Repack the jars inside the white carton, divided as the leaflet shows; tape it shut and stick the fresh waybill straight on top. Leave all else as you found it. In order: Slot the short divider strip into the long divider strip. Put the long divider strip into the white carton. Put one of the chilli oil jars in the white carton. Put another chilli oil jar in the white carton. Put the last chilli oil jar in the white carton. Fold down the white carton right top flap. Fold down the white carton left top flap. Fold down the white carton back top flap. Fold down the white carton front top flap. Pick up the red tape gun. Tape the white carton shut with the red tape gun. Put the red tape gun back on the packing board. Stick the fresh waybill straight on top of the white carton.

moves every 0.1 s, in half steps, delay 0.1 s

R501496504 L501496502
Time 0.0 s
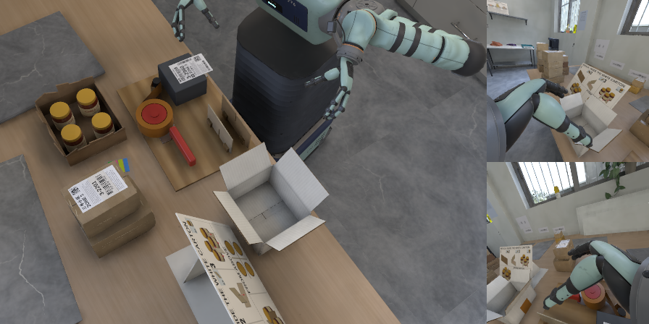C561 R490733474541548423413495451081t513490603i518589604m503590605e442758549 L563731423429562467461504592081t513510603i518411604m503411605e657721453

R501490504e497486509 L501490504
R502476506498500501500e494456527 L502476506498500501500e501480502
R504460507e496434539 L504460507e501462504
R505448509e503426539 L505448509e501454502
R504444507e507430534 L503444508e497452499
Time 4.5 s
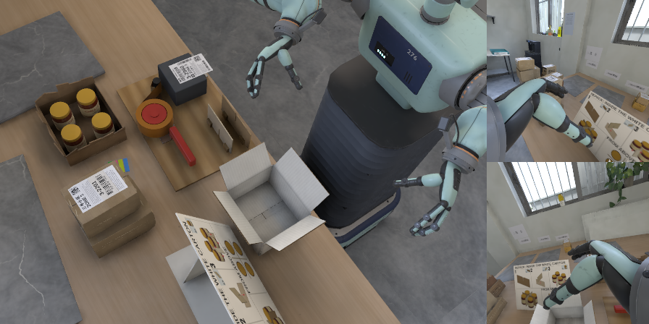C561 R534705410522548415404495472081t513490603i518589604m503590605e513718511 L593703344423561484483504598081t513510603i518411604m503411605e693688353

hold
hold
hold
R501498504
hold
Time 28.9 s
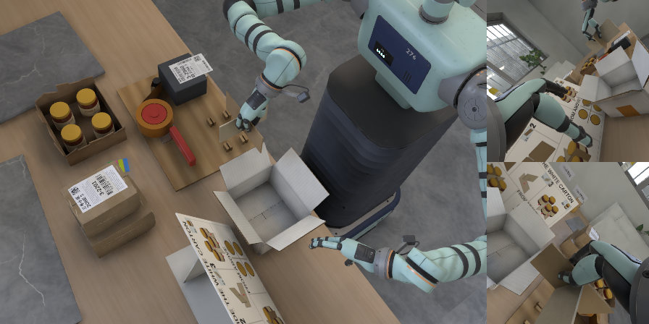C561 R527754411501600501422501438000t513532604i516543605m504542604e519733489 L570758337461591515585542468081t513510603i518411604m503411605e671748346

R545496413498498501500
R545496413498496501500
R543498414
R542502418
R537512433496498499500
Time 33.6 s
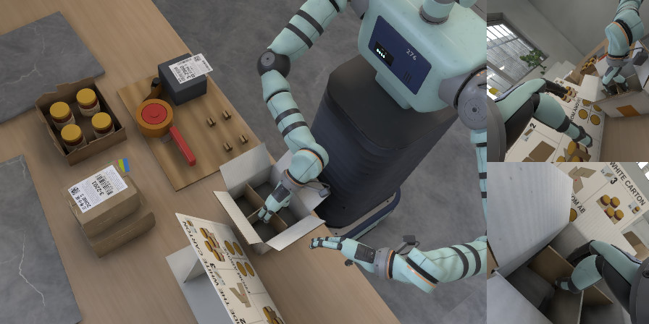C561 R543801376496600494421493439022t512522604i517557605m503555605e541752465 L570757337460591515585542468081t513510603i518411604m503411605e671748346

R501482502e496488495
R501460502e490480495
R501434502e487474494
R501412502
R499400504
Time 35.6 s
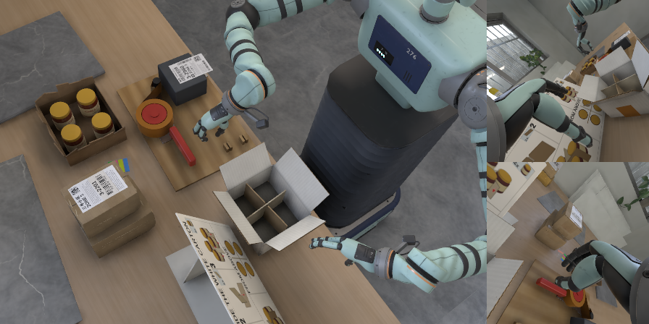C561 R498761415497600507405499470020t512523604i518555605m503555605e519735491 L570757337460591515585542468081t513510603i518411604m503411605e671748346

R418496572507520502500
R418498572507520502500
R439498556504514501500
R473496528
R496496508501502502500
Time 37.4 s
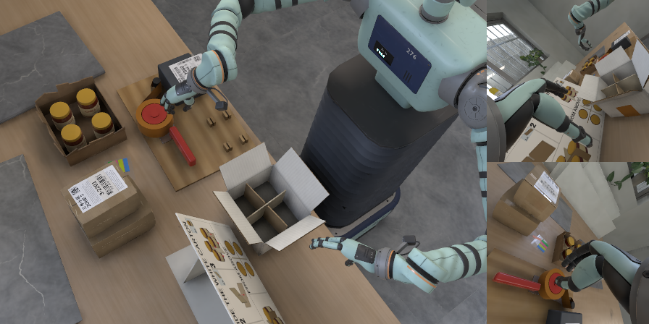C561 R479760431498599514401500485020t512523604i518555605m503555605e515732502 L570757337460591515585542468081t513510603i518411604m503411605e671748347

R503496516500504500500 L491496505500504500500 B501496509
R504496520500506500500 L489496506500504500500 B501495510
R504498524500506500500 L487498506498504501500 B502494511
R504498524499506498500 L485496507498506501500 B502493513
R504498524499506498500 L484496508500506500500 B502493515
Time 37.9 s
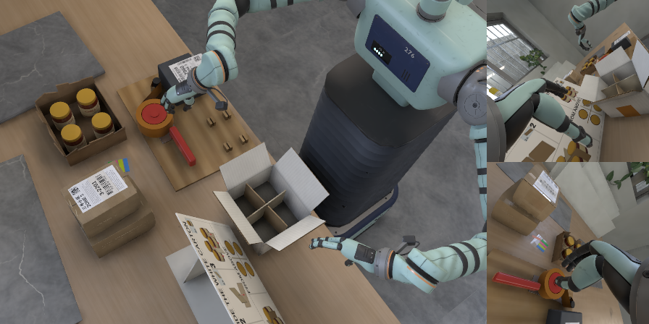C561 R479760432498599514401500485020t512523604i518555605m503555605e511732503 L570758337460591515585542468081t513510603i518411604m503411605e669748350

R503496528500506500500 L484496508500506500500 B503492517
R506496530500506500500 L484498508500508500500 B503491518
R506498532500508500500 L479496507500508500500 B503491519
R505498534502508499500 L480496509500508500500 B503491520
R505496534502508499500 L480496509500508500500 B503490520
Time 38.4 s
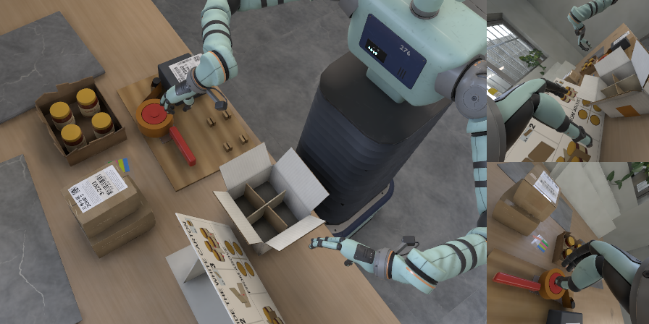C561 R479760432498599513401500485020t512523604i518555605m503555605e504731503 L570757337461591516585542467081t513510603i518411604m503411605e667748354

R508496535500508500500 L478496510498508501500 B503489521
R506498538500510500500 L475496508498508501500 B503489523
R505498540499510498500 L475496508500508500500 B503489523
R506496538499510498500 L476496510500508500500 B504489523
R508496537502510499500 L476498510500510500500 B504489524
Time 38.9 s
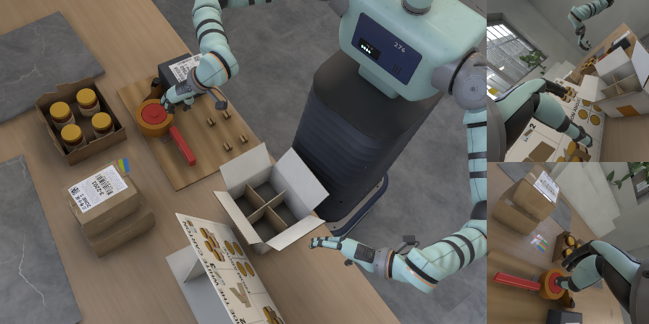C561 R479761432498599513401500485020t512523604i518555605m503555605e497729504 L570757337461591515585542468081t513510603i518411604m503411605e665748358

R508498537502510499500 L475498508500510500500 B504488524
R506496538500510500500 L475496508500508500500 B503488524
R505498540500510500500 L474496511498508501500 B503488524
R507498540500510500500 L476494510498510501500 B504489523
R508496537502510499500 L477496508500510500500 B504489523
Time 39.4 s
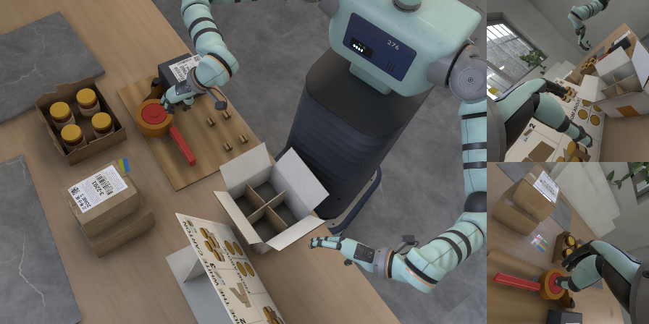C561 R479761432498599513401500485020t512523604i518555605m503555605e488725503 L570758337460591515585542468081t513510603i518411604m503411605e661747364

R508496535502508499500 L477498506500508500500 B503489523
R508496535500508500500 L477498508500508500500 B503489522
R508496535499510498500 L478496510500508500500 B504489522
R505496534501508497500 L480496509498508501500 B503490521
R504498532502508499500 L479498507498508501500 B503490520
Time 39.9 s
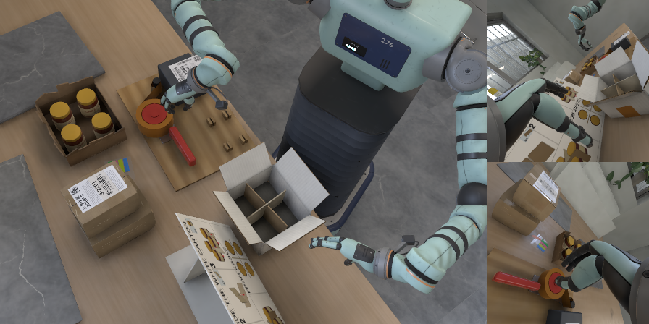C561 R479760432498599513401500485020t512523604i518555605m503555605e479720501 L570757337461591516585542468081t513510603i518411604m503411605e657746368

R506498530500508500500 L484496508500508500500 B503491519
R507496527500508500500 L483496506500506500500 B503492517
R507496527502506499500e499496515 L483496506500506500500 B502492516
R506496523500506500500 L487498506500506500500 B502493515
R505496521500506500500 L488496508500504500500 B502493514
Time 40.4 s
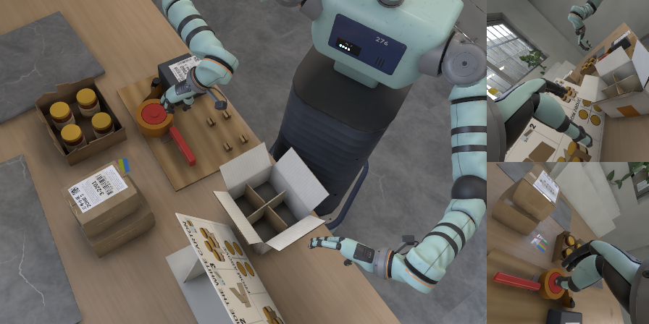C561 R479760432498599514401500485020t512523604i518555605m503555605e473716498 L570758337461591515585542468081t513510603i518411604m503411605e654744372

R504496520 L489496506500504500500 B502494512
R504498518500504500500 L491496503500504500500 B502495510
R504498513500504500500 L492496503498504501500 B501496508
R504496511 L497498503 B501497507
R503494509500502500500 L497498505 B501498505
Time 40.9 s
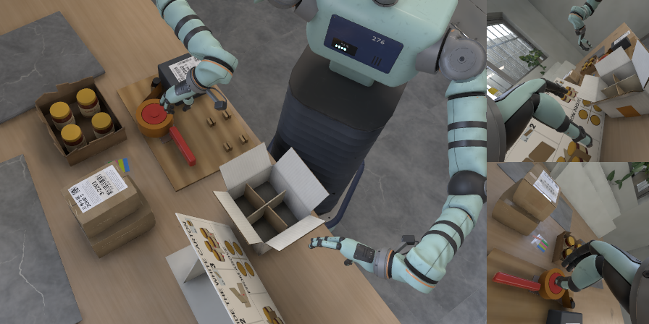C561 R479761432498599514401500484020t512523604i518555605m503555605e469714496 L570757337461591515585542467081t513510603i518411604m503411605e652743374

R504496505 B500498503
L501496502500502500500
R501496504
hold
hold
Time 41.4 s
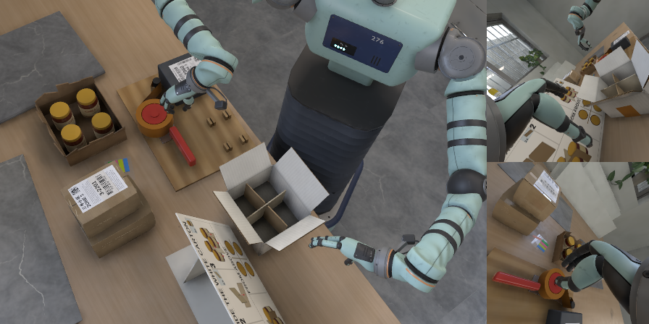C561 R479760432498599513401500484020t512523604i518555605m503555605e468713496 L570757337461591515585542467081t513510603i518411604m503411605e652743375

R459508510500506500500t500498500i500502500m500502500
R413520518500510500500t500493500i500507500m500508500e500508544
R396524524500512500500t500487500i500513500m500513500e501506546
R394524525499512503500t501483500i500517500m500517500
R396524524499512503500t501482500i500518500m500518500
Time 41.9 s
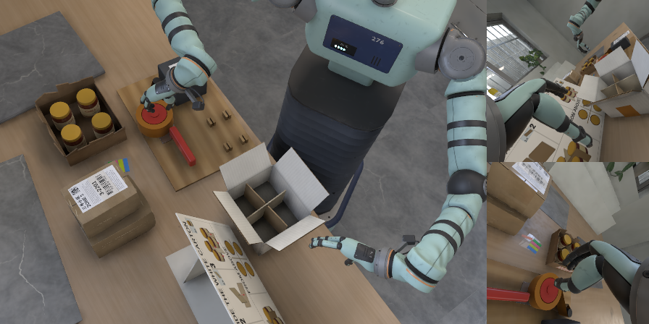C561 R464764435500599514400501491032t512517604i518562605m503562605e468714504 L570757337461591515585542467081t513510603i518411604m503411605e652743374

R398524524499512503500t500486500i500513500m500513500
R398524524499512503500
R398524524499512503500t500496500i500503500m500503500
R406530521501510502500
R420540518501508502500
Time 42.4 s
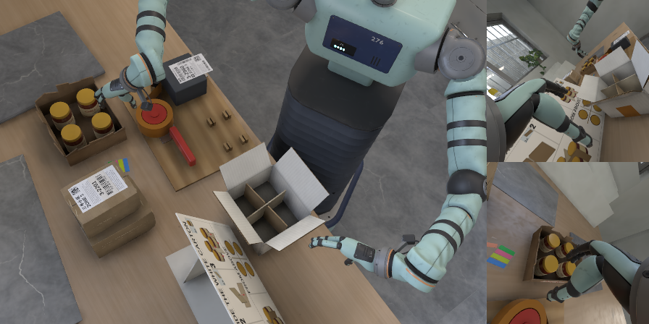C561 R435772441501599514400501503069t512498604i518580605m503580605e469717509 L570757337461591515585542467081t513510603i518411604m503411605e652743374

R449554513499506503500
R479562507
R497540503
R503512503
hold
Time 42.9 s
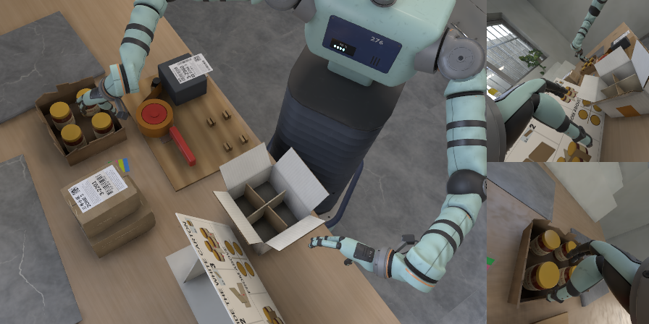C561 R423786444502599514400501507070t513498605i518581605m503580605e469725506 L570757337461591515585542467081t513510603i518411604m503411605e652743374

R503496501
R500498500
R501510502
R501524504
R501530504
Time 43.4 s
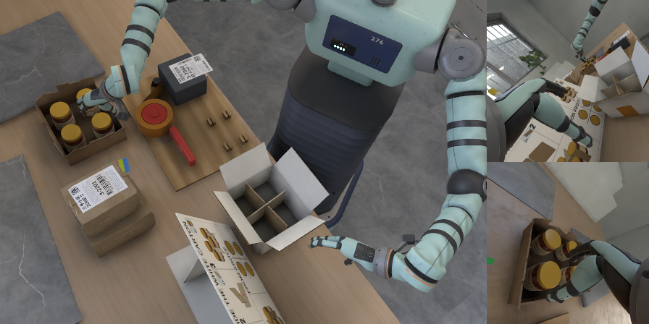C561 R423787444502599514400501507070t513498605i518581605m503580605e469726506 L570757337461591515585542467081t513510603i518411604m503411605e652743374

R501530502
R501530502
R503530501
R503518501
R503502501
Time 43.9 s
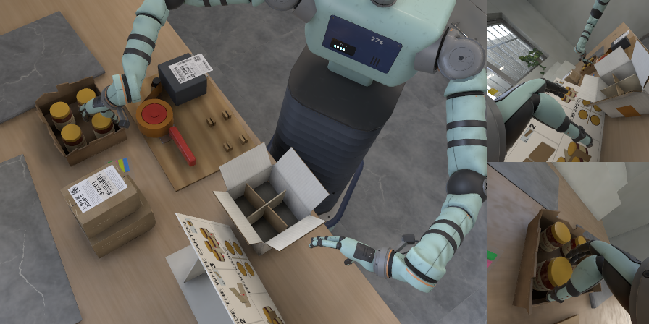C561 R423797444502599514400501507070t513498605i518581605m503580605e470731505 L570757337461591515585542467081t513510603i518411604m503411605e652743374

hold
hold
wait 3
R502494499
hold
hold
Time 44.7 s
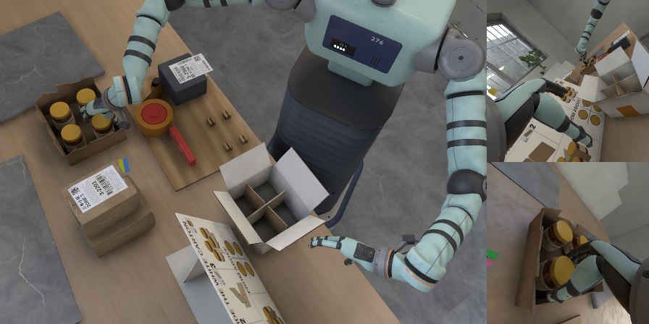C561 R423797444501599514400500507070t513498605i518581605m503580605e470731504 L570757337461591515585542467081t513510603i518411604m503411605e652743374

hold
Rt500505500i500495500m500495500
hold
Rm500495500
Rt500504500i500495500m500495500
Rt500504500i500495500m500495500
Rt500504500i500495500m500495500
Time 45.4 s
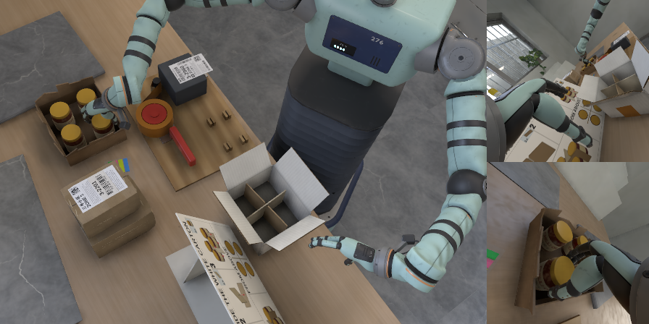C561 R423797444501599514400500507058t513504605i518574605m503574605e470731504 L570757337461591515585542467081t513510603i518411604m503411605e652743374

Rt500504500i500495500m500495500
Rt500504500i499500500m500495500
Rt500504500i500501500m500495500
R504496501t499500500i500499500m500499500
Rt500512499i500491499m500496499
Rt501525496i500482498m500491498
Rt503534491i499477496m501488497
Rt503533492m501488497
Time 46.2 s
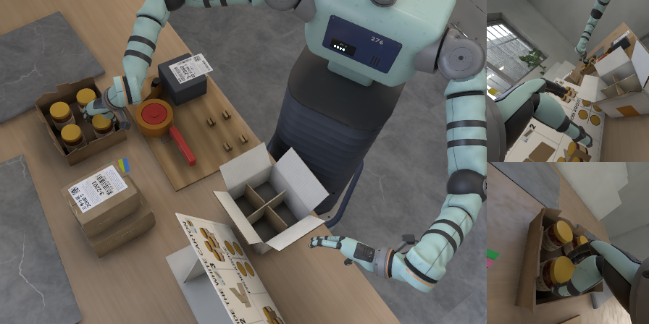C561 R423797444501599514400500507047t512510605i518569605m503568605e470731504 L570757337461591515585542467081t513510603i518411604m503411605e652743374

R503482501t503534490i499476495m501486497
R503454501
R501424502t503534490
R503400501
R508390499
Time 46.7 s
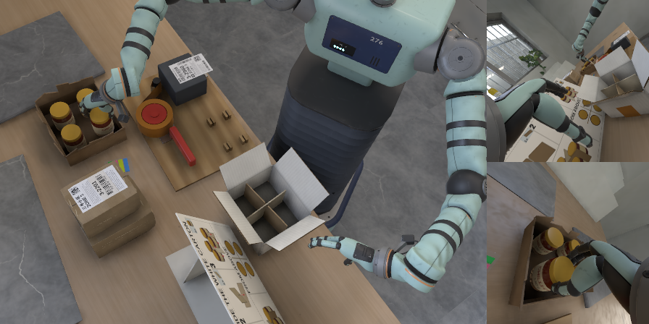C561 R423786444501599514400500507045t513510605i518569605m503568605e469727506 L570757337461591515585542467081t513510603i518411604m503411605e652743374

R514394497500496500500
R529410492500488500500
R554430486500480500500
R575446479500472500500
R593460475502466499500
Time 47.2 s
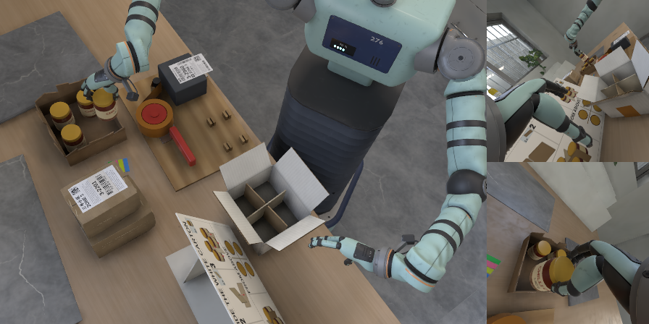C561 R431764441499599513400500496045t513510605i518569605m503568605e469714510 L570757337461591515585542467081t513510603i518411604m503411605e652743374

R602468472502462499500
R602472470500460500500
R601474468499462498500
R601474466499462498500
R599476463499462498500
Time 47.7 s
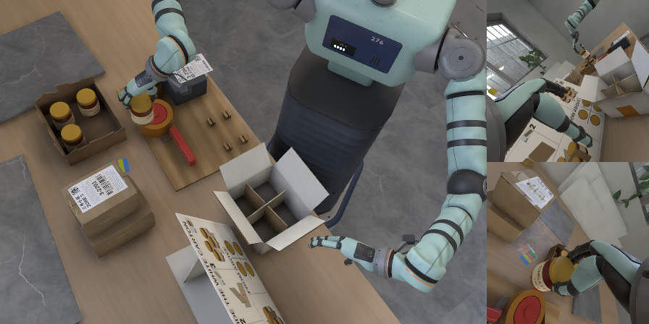C561 R460756432493599512409499457045t513510605i518569605m503568605e469710511 L570757337461591515585542467081t513510603i518411604m503411605e652743374

R597478457499462498500
R595482451501464497500
R592484448502466499500
R590486442500466500500
R587488439499466498500
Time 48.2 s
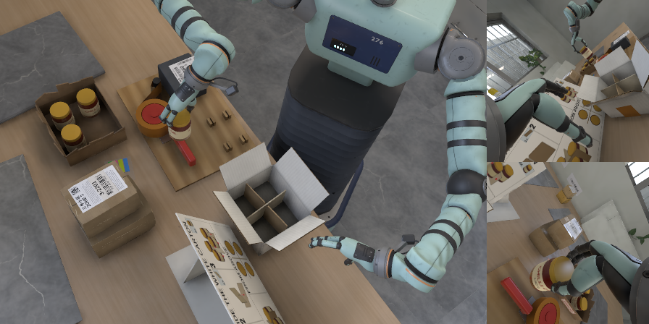C561 R482753420490599511426500432045t513510605i518569605m503568605e468715499 L570757337461591515585542467081t513510603i518411604m503411605e652743374

R585490438499466498500
R583494434497468499500
R582494430497470499500e529536410
R580494429500470500500
R579496427500468500500
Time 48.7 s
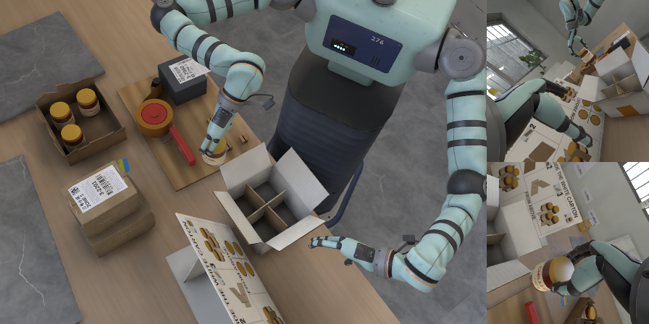C561 R505752401488599508450500413045t513510605i518569605m503568605e472723475 L570757337461591515585542467081t513510603i518411604m503411605e652743375

R579496427497468499500
R578494430497470499500
R578496430497470499500
R576498430497470499500e556528435
R573498434497470499500
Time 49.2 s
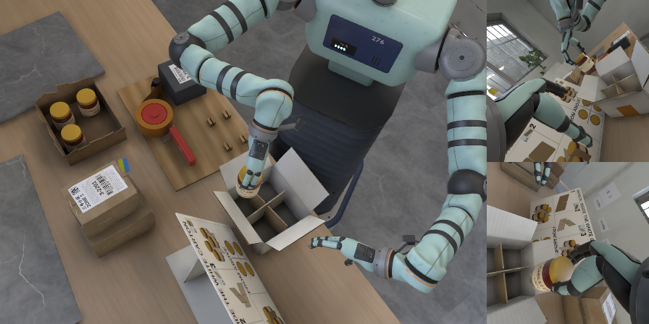C561 R526752380486599504477501403045t513510605i518569605m503568605e484728453 L570757337461591515585542467081t513510603i518411604m503411605e652743375

R562512446497474499500
R544532462497482499500
R523556480
R506574494497496499500
R499562503
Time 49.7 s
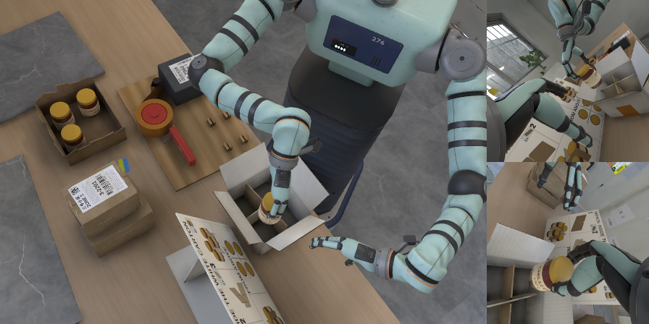C561 R539762368486599502494501400045t513510605i518569605m503568605e496735443 L570757337461591515585542467081t513510603i518411604m503411605e652743375

R497528503t504534490
R499504503
hold
hold
hold
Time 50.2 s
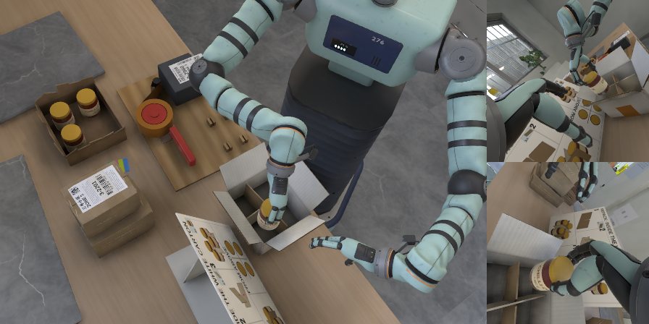C561 R538769368486599501495500400045t514510605i518569605m503567605e497741445 L570757337461591515585542467081t513510603i518411604m503411605e652743375

hold
R497496505
R496496506
hold
hold
hold
